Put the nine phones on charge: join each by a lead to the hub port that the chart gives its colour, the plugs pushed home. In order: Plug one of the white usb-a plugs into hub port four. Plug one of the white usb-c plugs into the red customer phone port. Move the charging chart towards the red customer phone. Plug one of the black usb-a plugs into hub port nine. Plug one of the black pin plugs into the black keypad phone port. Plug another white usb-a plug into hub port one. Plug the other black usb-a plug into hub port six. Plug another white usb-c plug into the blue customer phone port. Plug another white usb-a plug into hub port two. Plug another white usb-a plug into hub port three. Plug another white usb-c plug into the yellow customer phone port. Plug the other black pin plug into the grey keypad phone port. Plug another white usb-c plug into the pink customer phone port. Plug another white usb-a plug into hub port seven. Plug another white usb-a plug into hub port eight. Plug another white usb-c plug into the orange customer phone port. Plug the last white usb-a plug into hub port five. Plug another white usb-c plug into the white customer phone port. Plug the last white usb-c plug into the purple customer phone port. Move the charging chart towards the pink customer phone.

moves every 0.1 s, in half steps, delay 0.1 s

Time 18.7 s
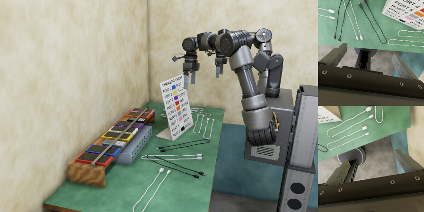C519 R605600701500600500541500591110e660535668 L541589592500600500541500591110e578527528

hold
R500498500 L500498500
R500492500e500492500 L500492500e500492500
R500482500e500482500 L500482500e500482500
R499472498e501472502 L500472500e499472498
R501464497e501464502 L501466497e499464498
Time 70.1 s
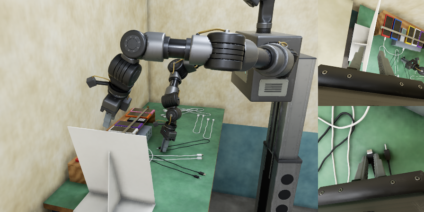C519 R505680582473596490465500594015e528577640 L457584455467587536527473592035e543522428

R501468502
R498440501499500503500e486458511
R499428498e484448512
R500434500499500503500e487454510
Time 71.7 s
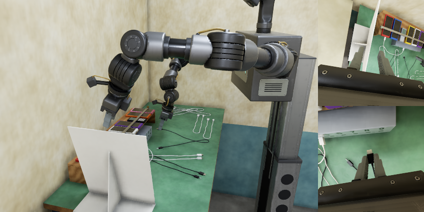C519 R499663619469595506522501598015e533563666 L457584455467587536527473592035e543523428

R471562532500512500500e520556502
R476556515500504500500
R486536504
hold
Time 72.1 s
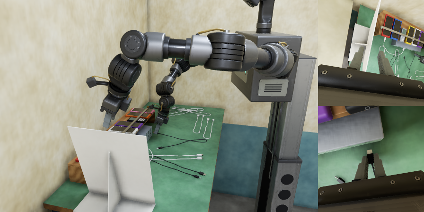C519 R494674624470595509527500596015e535572665 L457584455467587536527473592035e543523428

hold
hold
hold
R496500505
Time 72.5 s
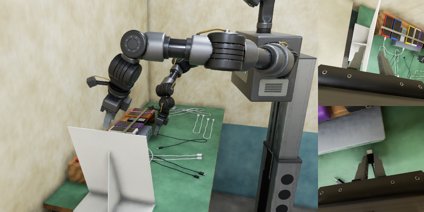C519 R494674624470595508527500596015e536572665 L457584455467587536527473592035e543522428

R493500507
R489498509
R489498505
R488500503
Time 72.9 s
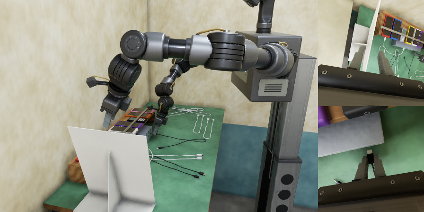C519 R492674625470595508527500596015e536571666 L457584455467587536527473592035e543522428

R486500504
R484500505
R483498506
R483498506
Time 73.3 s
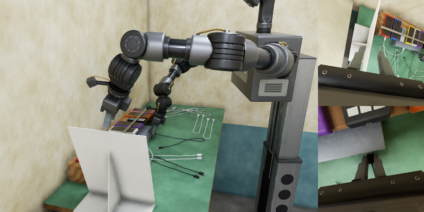C519 R490674626471595508527500596015e535572665 L457584455467587536527473592035e543522428

R478498507
hold
R486498504
R497498502
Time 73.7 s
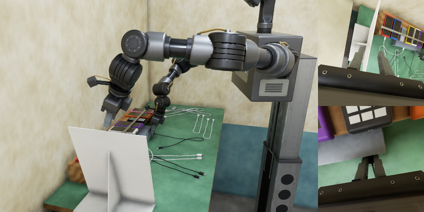C519 R489674626471595508527500596015e535571664 L457584455467587536527473592035e543522428

R504498500
R506498499
hold
hold
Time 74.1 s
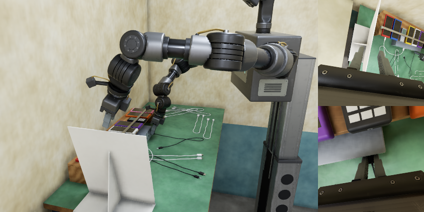C519 R489674626469595508527500596015e535572665 L457584455467587535527473592035e543522428

hold
R505498497500500500515
R505498497500500500509
hold
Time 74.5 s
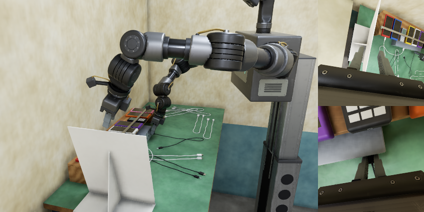C519 R489674626469595508527500596024e535572665 L457584455467587536527473592035e543522428

R503498501
R504484500
R510456496e495470510
R517436475500486500500e489456509
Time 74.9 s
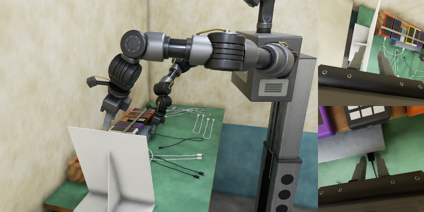C519 R491670625469595508527500596024e535569666 L457584455467587536527473592035e543522428

R527436441500464500505
R533456406502442499500
R536482381502424499500
R535510375501420497497e475504449
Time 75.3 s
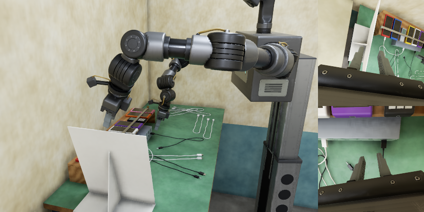C519 R497661609468595498491500600029e532564663 L457584455467587536527473592035e543523428

R531534387501426497500e479518444
R519548420499448498500e489526455
R511560460499474498500
R504548491498492501500
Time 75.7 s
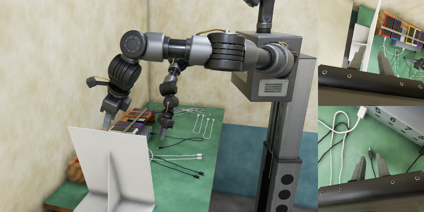C519 R501670591473595486454500589026e529569653 L457584455467587536527473592035e543522428

R503526501
hold
R499500503
hold
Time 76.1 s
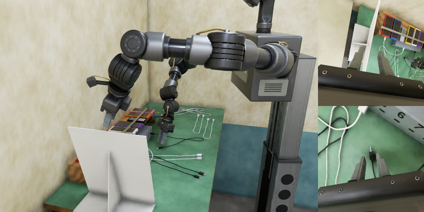C519 R502673592472595485453500588026e530572653 L457584455467587536527473592035e543522428

R500502500500502500500
R502514499502514499500
R502528499501524497500
R501536497501520497500
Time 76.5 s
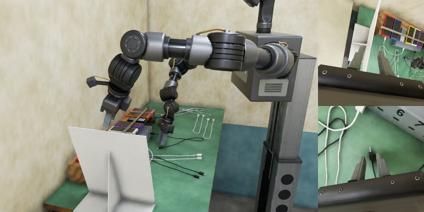C519 R502676591472595488461500592026e530574651 L457584455467587536527473592035e543522428

R500534500
R500522500
hold
hold
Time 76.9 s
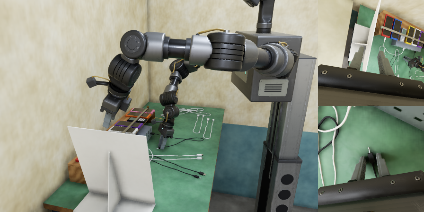C519 R502681591472596490465500594026e531578650 L457584455467587536527473592035e543522428

R500498500500500500474
hold
hold
hold
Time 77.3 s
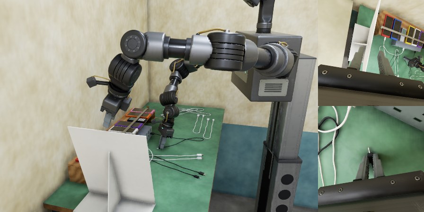C519 R502680591472596490465500594011e531578650 L457584455467587536527473592035e543522428

R500496500
R500468500e493476507
R500440500499500503500e487458513
R500428500
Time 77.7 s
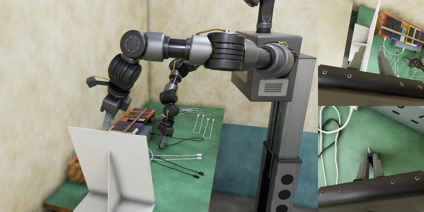C519 R502674591472595489465500594011e530573651 L457584455467587536527473592035e543522428

R501436502
R498458501
hold
hold
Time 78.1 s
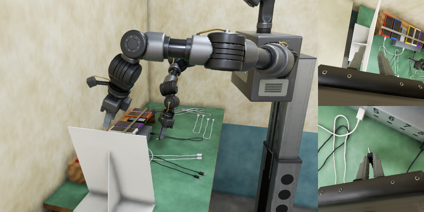C519 R502665591471595489465500594011e529568653 L457584455467587536527473592035e543523428

hold
hold
R499488524500514500500
R495474553500528500500
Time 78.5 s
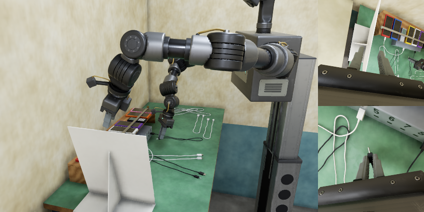C519 R502665593471595490468500595011e529568654 L457584455467587536527473592035e543523428

R490458582500542500500e512468549
R488452597500552500500e513460555
R487448607500558500500e516456556
R486452606500558500500
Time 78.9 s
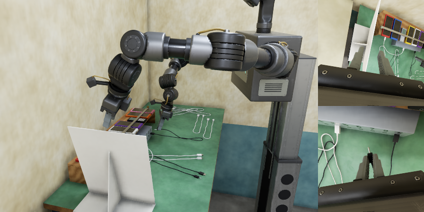C519 R499656611469595500502500600011e532561665 L457584455467587536527473592035e543523428

R473470592501548502500
R460496572500534500500
R456520546502518499500
R461528524
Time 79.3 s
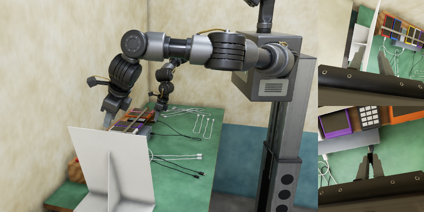C519 R492653627471595508528500596011e534559671 L457584455467587536527473592035e543522428

R476520508
hold
hold
hold
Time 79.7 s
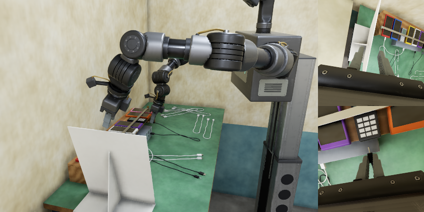C519 R489656628470595509528500596011e534560670 L457584455467587536527473592035e543522428

R500500500
hold
R498502501
R496500509
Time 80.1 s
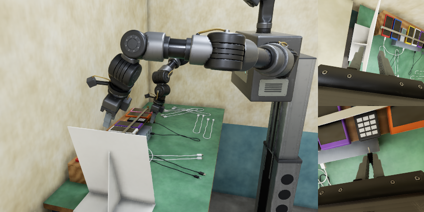C519 R488656628470595509528500596011e534560670 L457584455467587536527473592035e543522428

R494500518498502501500
R491500515
R489500509
R487500506
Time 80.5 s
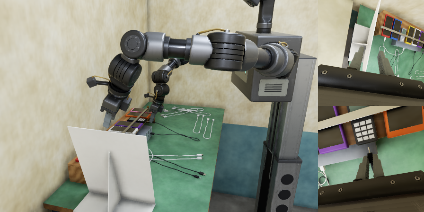C519 R487656631470595508529501596011e535560671 L457584455467587536527473592035e543522428

R486500504
R485500502
R486498504
R484500505
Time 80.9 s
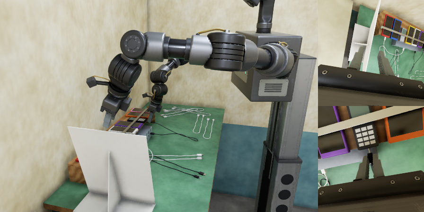C519 R484656631471595508529500596011e535560670 L457584455467587536527473592035e543522428

R481500507
R481500507501500502500e493492493
R479500508
R479500508
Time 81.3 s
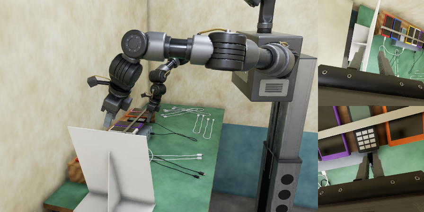C519 R482656632471595508528500596011e534559669 L458584455466587536527473592035e543523428

hold
R495500503
R503500501
R504500500
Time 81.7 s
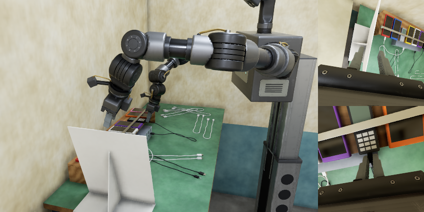C519 R482656632470595508528500596011e534559669 L457584455467587536527473592035e543523428

hold
hold
hold
hold
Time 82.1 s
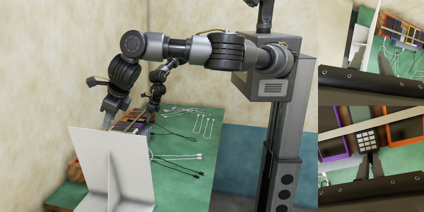C519 R482656632470595509528500596011e534559670 L457584455467587536527473592035e543523428

R504500500500500500514
R504500500500500500509
hold
hold
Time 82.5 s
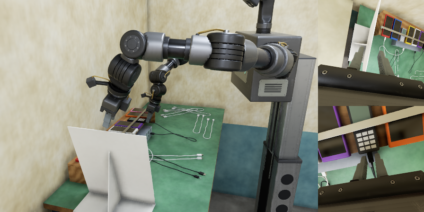C519 R483656632470595509529500596020e534559670 L457584455467587536527473592035e543523428

R502490499 L509506511500506500495
R506470499 L527520532498520501500
R512448497 L548538557496538500500
R520434495 L567550576496552500500
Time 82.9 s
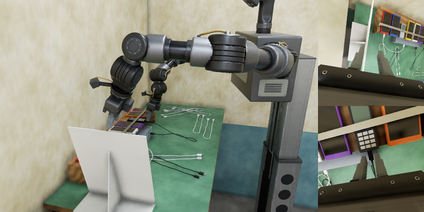C519 R484651632470595509529500596020e534556671 L462588461471588538540474588030e544524426

R527436495 L579556590496562500500
R534460498 L582560593494564501500e493512504
R531482500 L582562593494566501500
R516494499 L583562595494566501500
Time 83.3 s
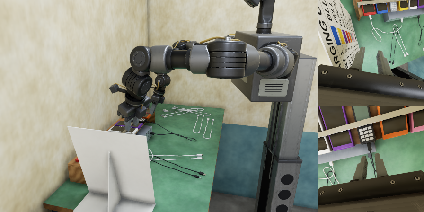C519 R490641631469595509528501596020e536551675 L478600480489589543574479563030e543527427

L583562595495566503500
R500500500 L580562591496566505500
L581562588496566505500
L582562590496566505500e458514550
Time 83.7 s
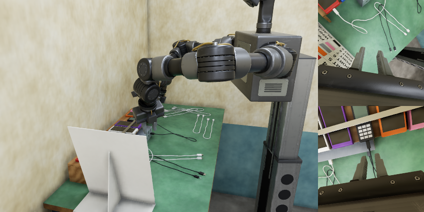C519 R491641631470595509529500596020e536551675 L494613499506591541596483523030e536532433

L580560591496564505500e454514559
L580560591497564507500e454518574
L579562590499566506500
L578560588500564507500
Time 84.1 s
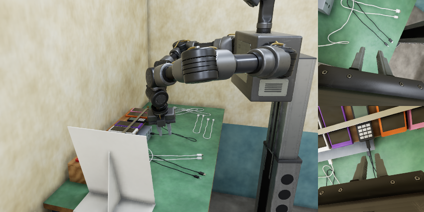C519 R491641631470595509529500596020e536551675 L510626518520593532597487478030e527536447

L578560588500564507500
L577560586500564507500
L576560587501566506500
L577560589504566507500e472534626
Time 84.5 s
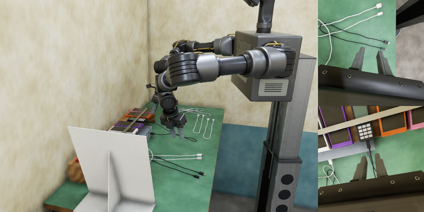C519 R491641631470595509529500596020e536551675 L526638536528594521577491436030e518544469

L577560589504564507500e483536628
L576560587504564507500e493540636
L576560587504564507500
L575560590506566506500
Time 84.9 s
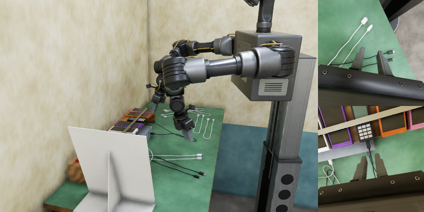C519 R491641631470595509529500596020e536551675 L541651555531595510540496408030e516551496

L571564583505560504500
L560574569505550504500
L542578549504536502500e536568577
L520572525503518501500e531578530
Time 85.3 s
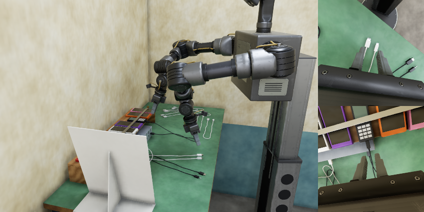C519 R491641631470595509529501596020e536551675 L553666570531595501504500400030e522563520

L505554504501506502500e521566499
L498528497e510536494
hold
hold
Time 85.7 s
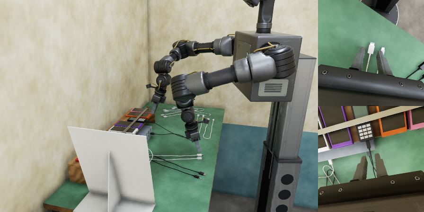C519 R490641631470595509529500596020e536551675 L554673570531595501501500400030e525572520

hold
hold
hold
hold
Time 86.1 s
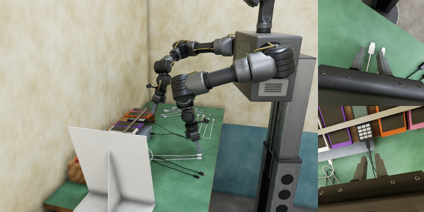C519 R491641631470595509529500596020e536551675 L554673571530595501501500400030e525572520

hold
L500500500
hold
hold
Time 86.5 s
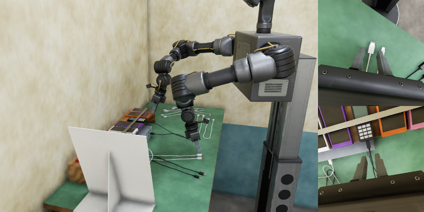C519 R491641631470595509529500596020e536551675 L554673571530595501502500400030e525572520

hold
L502514499
L503530498
L503538498
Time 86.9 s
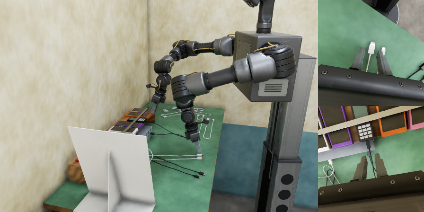C519 R491641631470595509529500596020e536551675 L554676570531595501502500400030e526574520

L501534497
L502520499e510522496
L502508499
hold
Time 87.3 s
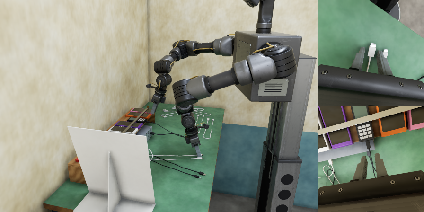C519 R491641631470595509529500596020e536551675 L555681570531595501501500400030e528578520

L499500498501500502470
hold
hold
hold
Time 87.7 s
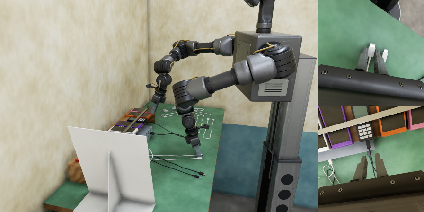C519 R491641631470595509529500596020e536551675 L554681570530595501501501400015e528578520

L500494500
L500468500
L502440499499500498500
L502428499
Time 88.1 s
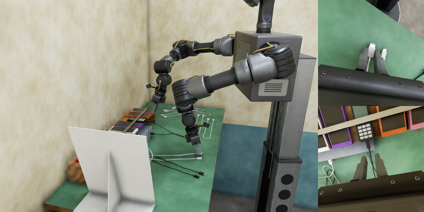C519 R491641631470595509529500596020e536551675 L554674570530595501502501400015e526575519

L502434499
L500460500
hold
hold
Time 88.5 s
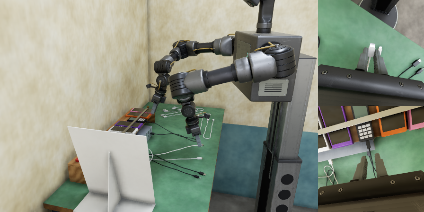C519 R491641631470595509529500596020e536551675 L554666570531595501502500400015e523569517

L500500500
hold
L492498498500488500500
L474498495500468500500
L451496490500444500500
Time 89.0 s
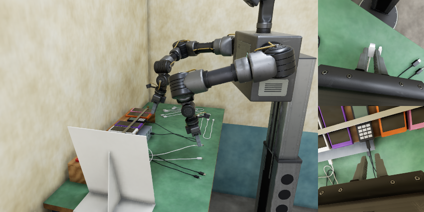C519 R491641631470595509529500596020e536551675 L553665570531595502507500400015e523570514

L433494487502426499500
L422494485502414499500e488508413
L418494483500410500500
L417492484500410500500
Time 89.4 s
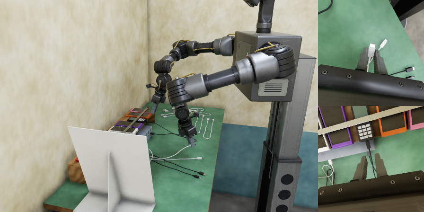C519 R490641631470595509528500596020e536551675 L539664567526595518557500418015e521571498

L417492484500410500500
L416492482500410500500
L415494480498408501500
L414494479498408501500
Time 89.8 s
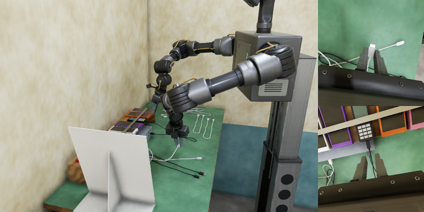C519 R491641631470595509529500596020e536551675 L522663563510595529595499469015e522575485

L414492479498408501500e504504472
L414492479500408500500
L414492479501408502500
L414494476500408500500
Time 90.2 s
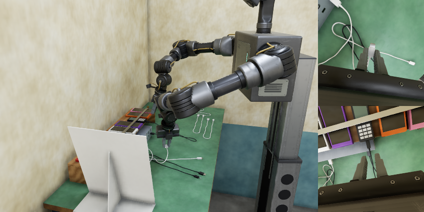C519 R491641631470595509529500596020e536551675 L504661558490595529594499534015e523577481

L416494475498410501500
L416498475498410501500e498502532
L417506476498412501500e499504540
L426524483500430500500e502510548
